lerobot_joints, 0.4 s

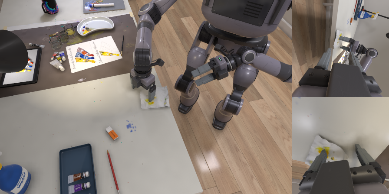R joints 66 20 -58 56 58 -96 42, 575 -222 764, 0 -2 -100, -24 -97 2, 94. L joints 36 24 -59 117 -164 50 -60, 456 -32 845, 63 -66 -41, 28 -29 91, 58. Torso joints 283. Camera 1078 93 1522, -51 -31 -80, -51 86 -1
{"right_j1.pos": 65.9, "right_j2.pos": 20.4, "right_j3.pos": -57.9, "right_j4.pos": 56.4, "right_j5.pos": 57.7, "right_j6.pos": -95.8, "right_j7.pos": 41.8, "right_grip.pos": 100, "left_j1.pos": 35.6, "left_j2.pos": 24.5, "left_j3.pos": -59.2, "left_j4.pos": 117.3, "left_j5.pos": -163.7, "left_j6.pos": 50.5, "left_j7.pos": -59.6, "left_grip.pos": 62, "t1.pos": 283.5}

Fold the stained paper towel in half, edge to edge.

{"right_j1.pos": 66.1, "right_j2.pos": 18.7, "right_j3.pos": -58.7, "right_j4.pos": 56.5, "right_j5.pos": 57.7, "right_j6.pos": -96.2, "right_j7.pos": 40.6, "right_grip.pos": 100, "left_j1.pos": 17.6, "left_j2.pos": 15.0, "left_j3.pos": -44.4, "left_j4.pos": 111.8, "left_j5.pos": -164.1, "left_j6.pos": 42.3, "left_j7.pos": -81.3, "left_grip.pos": 62, "t1.pos": 282.5}
